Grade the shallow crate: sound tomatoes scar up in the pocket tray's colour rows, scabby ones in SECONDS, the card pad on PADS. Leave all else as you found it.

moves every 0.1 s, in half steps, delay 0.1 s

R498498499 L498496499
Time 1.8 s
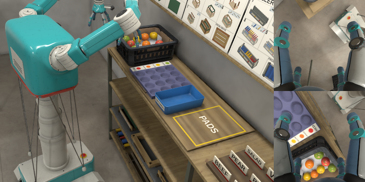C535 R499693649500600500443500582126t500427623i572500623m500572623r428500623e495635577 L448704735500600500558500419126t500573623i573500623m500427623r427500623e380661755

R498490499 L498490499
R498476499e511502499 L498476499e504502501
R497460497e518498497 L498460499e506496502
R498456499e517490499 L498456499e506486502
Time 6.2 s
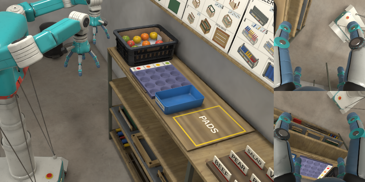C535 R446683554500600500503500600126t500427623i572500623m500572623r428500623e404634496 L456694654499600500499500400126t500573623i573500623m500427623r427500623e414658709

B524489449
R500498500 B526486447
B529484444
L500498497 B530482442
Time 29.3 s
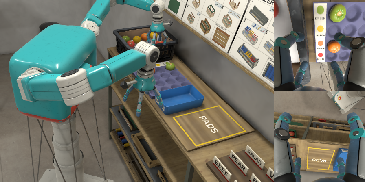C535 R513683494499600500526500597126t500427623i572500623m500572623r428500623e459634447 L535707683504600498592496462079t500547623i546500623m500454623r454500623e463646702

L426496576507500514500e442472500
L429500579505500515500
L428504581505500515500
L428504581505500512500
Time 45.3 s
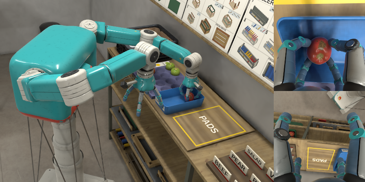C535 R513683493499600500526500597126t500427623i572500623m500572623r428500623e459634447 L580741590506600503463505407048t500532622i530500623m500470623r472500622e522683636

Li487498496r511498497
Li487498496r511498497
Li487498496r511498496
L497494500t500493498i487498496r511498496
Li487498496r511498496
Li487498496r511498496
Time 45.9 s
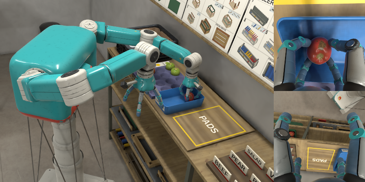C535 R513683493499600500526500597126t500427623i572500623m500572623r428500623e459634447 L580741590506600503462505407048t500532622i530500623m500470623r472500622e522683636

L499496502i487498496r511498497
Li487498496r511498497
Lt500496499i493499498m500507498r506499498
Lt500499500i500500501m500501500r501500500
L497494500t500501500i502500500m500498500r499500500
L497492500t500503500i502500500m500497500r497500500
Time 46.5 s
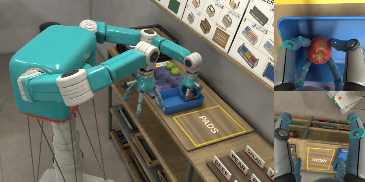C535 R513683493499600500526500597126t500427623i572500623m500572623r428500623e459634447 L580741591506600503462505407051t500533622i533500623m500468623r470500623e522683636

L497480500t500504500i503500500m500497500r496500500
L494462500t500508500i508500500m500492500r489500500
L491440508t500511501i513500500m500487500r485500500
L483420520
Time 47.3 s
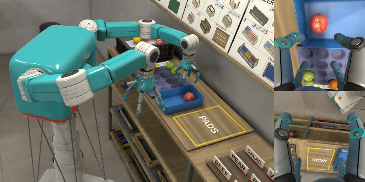C535 R513683493499600500526500597126t500427623i572500623m500572623r428500623e459634447 L571716606506600503462505407078t500546623i546500623m500454623r454500623e519672654

L450472594
L449482596
L449486599
L449488599502500501500
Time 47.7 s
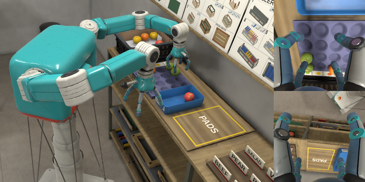C535 R514683493499600500526500597126t500427623i572500623m500572623r428500623e459634447 L562713624506600503462505407078t500546623i546500623m500454623r454500623e509669674

L451490597
L451490597500500503500
L448490598502500504500
L448490598
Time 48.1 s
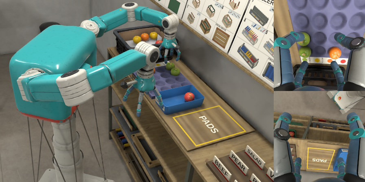C535 R513683494499600500526500597126t500427623i572500623m500572623r428500623e459634447 L551712645505600504462506408078t500546623i546500623m500454623r454500623e494664690

L449488599
L449488599
L451490597502500501500
L451490597
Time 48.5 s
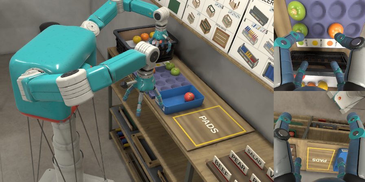C535 R513682494499600500526500597126t500427623i572500623m500572623r428500623e459634447 L539709670504600505462506408078t500546623i546500623m500454623r454500623e475654700

L451490597
L451488597502500501500
L449490599
L449490596
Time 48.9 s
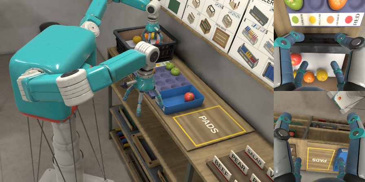C535 R513682494499600500526500597126t500427623i572500623m500572623r428500623e459634447 L529708688504600506462507408078t500546623i546500623m500454623r454500623e458642701

L449490596502500501500
L451490597
L452494599
L452498599
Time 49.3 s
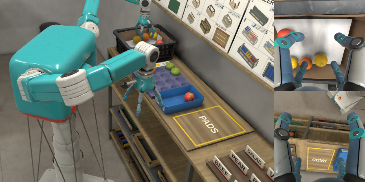C535 R513682494499600500526500597126t500427623i572500623m500572623r428500623e459634447 L519706710504600506462507408078t500546623i546500623m500454623r454500623e447635699

L454506593502500501500
L459518584
L471528565
L483534538
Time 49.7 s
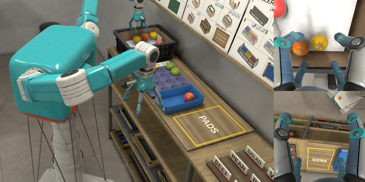C535 R513682494500600500526500597126t500427623i572500623m500572623r428500623e459634447 L510711729503600507462507408078t500546623i546500623m500454623r454500623e445634699

L493528518
L498512506
hold
L498498499
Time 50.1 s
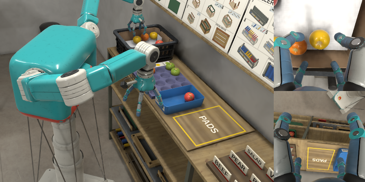C535 R513682493499600500526500597126t500427623i572500623m500572623r428500623e459634447 L509714730503600507462508408078t500546623i546500623m500454623r454500623e446635699

hold
hold
hold
L500500500
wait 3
L500516500t500495500i495500500m500505500r505500500
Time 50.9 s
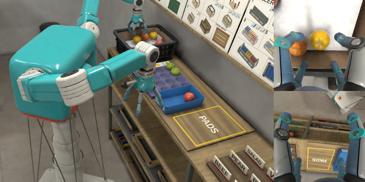C535 R513682494499600500526500597126t500427623i572500623m500572623r428500623e459634447 L510714730503600507462508408078t500546623i546500623m500454623r454500623e446635699

L502536501
L500542503t500495500i495500500m500505500r505500500
L500540503499498502500t500495500i495500500m500505500r505500500
L502532501t500495500i495500500m500505500r505500500
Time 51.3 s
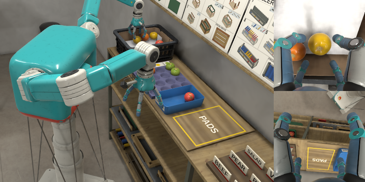C535 R513682494499600500526500597126t500427623i572500623m500572623r428500623e459634447 L510723730502600507463507408067t500541623i541500623m500459623r459500623e449638700

L500524503t500495500i495500500m500505500r505500500
L499512502t500495500i495500500m500505500r505500500
Lt500495500i495500500m500505500r505500500
Lt500494500i495500500m500505500r505500500
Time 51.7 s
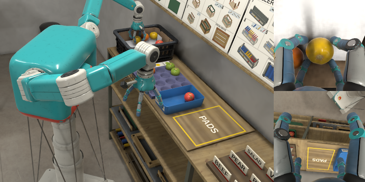C535 R513682494499600500526500597126t500427623i572500623m500572623r428500623e459634447 L510726730502600507463507407056t500534623i536500623m500465623r465500623e451639701

Lt500494500i495500500m500505500r505500500
Lt500499500i495500500m500505500r505500500
Lt500498499i499500500m500501500r501500500
Lt500494498i494500498m500506498r506500498
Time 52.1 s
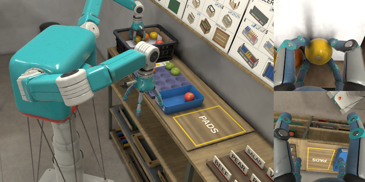C535 R513682493499600500526500597126t500427623i572500623m500572623r428500623e459634447 L510726730502600507463507407051t500532624i532500624m500467623r467500623e451639701

Lt500490497i489500497m500511497r511500497
L498494499t500489497i486500496m500515496r514500496
L500476497m500514496
L501452493
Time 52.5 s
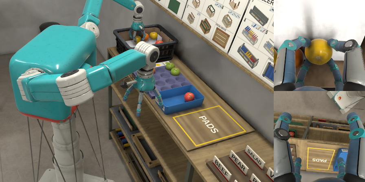C535 R513683494499600500526500597126t500427623i572500623m500572623r428500623e459634447 L510726730502600507463507407047t500530623i531500623m500469623r469500623e450638701

L507432477r513500496
L515424458i488500496e477486496
L528430437
L538442422
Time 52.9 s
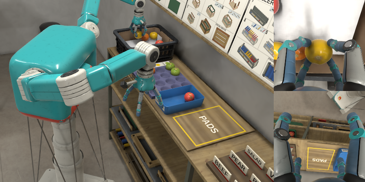C535 R513682494500600500526500597126t500427623i572500623m500572623r428500623e459634447 L514710721503600507463507407047t500530623i530500623m500469623r469500623e446635699

L544458412
L548468407
L548478407
L550482406
